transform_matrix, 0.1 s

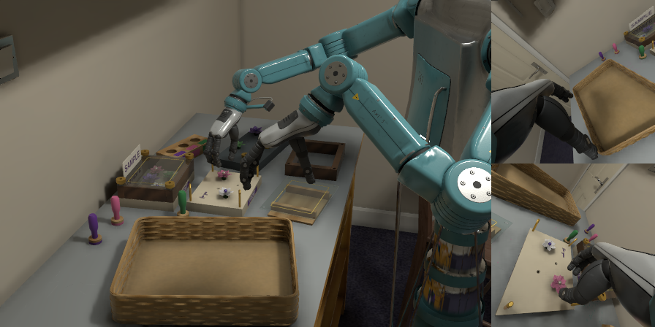R 562 -283 867, 0 0 -100, 76 65 0, 39, tips 15 20 124, 24 74 125, 6 74 125. L 478 233 1056, 0 0 -100, -100 0 0, 96, tips 15 12 123, 21 -106 124, 4 -106 125. Base. Camera 609 1219 1547, -6 -91 -42, -100 7 -1
right matrix: -0.653 0.757 0.002 0.562 0.757 0.653 -0.005 -0.283 -0.005 -0.002 -1.000 0.867; gripper: 0.039; thumb: 0.015 0.020 0.124; index: 0.024 0.074 0.125; middle: 0.006 0.074 0.125
left matrix: 0.000 -1.000 0.000 0.478 -1.000 0.000 -0.001 0.233 0.001 0.000 -1.000 1.056; gripper: 0.096; thumb: 0.015 0.012 0.123; index: 0.021 -0.106 0.124; middle: 0.004 -0.106 0.125
base: 0.000 0.000 0.000

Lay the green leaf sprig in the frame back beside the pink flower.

right matrix: -0.633 0.774 -0.005 0.557 0.774 0.633 0.001 -0.302 0.004 -0.004 -1.000 0.892; gripper: 0.050; thumb: 0.015 0.015 0.124; index: 0.024 0.079 0.125; middle: 0.006 0.080 0.125
